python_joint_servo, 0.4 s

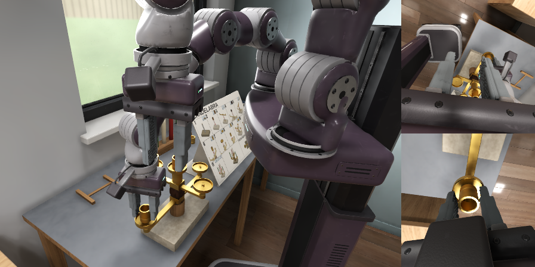R joints -51 60 21 58 0 41 144, 380 202 151, 0 0 -100, -100 6 0, 36. L joints 30 -9 25 119 0 44 -129, 294 325 394, 0 1 -100, 99 -17 0, 40. Torso joints 823. Base. Camera 216 614 582, 8 -89 -44, -99 -12 5
right.servo_j([-0.884, 1.043, 0.371, 1.014, -0.003, 0.709, 2.517])
right.gripper.move(0.036)
left.servo_j([0.518, -0.153, 0.432, 2.083, -0.008, 0.775, -2.253])
left.gripper.move(0.040)
torso.move(0.823)
base.move(0.000, 0.000, 0.000)

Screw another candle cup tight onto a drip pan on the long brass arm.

right.servo_j([-0.884, 1.043, 0.371, 1.012, 0.000, 0.711, 1.598])
